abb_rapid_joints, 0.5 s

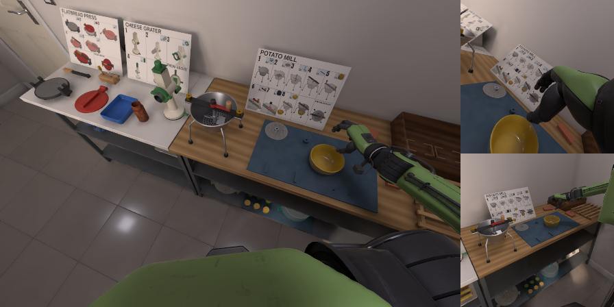R joints -26 68 100 -9 71, 482 -442 1066, 46 5 -88, 89 -3 46, 58, tips 15 12 124, 24 84 126, 6 85 125, -10 40 66. Torso joints 892. Base. Camera 118 -7 1632, 52 -5 -85, -10 -99 0
MoveAbsJ [-26.0,67.9,100.2,-8.6,71.0], vmax, fine, tool0;
g_MoveTo 58.1;
Set_thumb [14.7,11.8,124.5];
Set_index [23.7,84.3,125.5];
Set_middle [6.5,85.5,125.1];
Set_ring [-9.9,40.1,65.9];
Set_torso [892.2];
Set_base [0.0,0.0,0.0];

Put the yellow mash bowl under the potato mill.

MoveAbsJ [-20.5,55.0,72.2,34.4,54.7], vmax, fine, tool0;
g_MoveTo 40.0;
Set_thumb [14.7,17.8,124.5];
Set_index [23.7,74.1,125.4];
Set_middle [6.5,74.6,125.1];
Set_ring [-9.9,40.1,66.0];
